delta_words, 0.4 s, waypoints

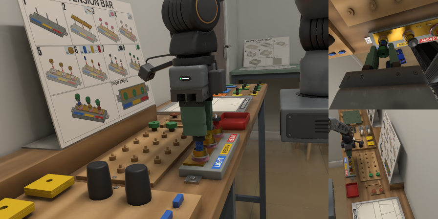R 48 131 501, 1 100 0, 41 0 91, 27. Camera 202, -1 19 98, 100 8 0

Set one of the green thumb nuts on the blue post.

R down 1 cw 40 close 6
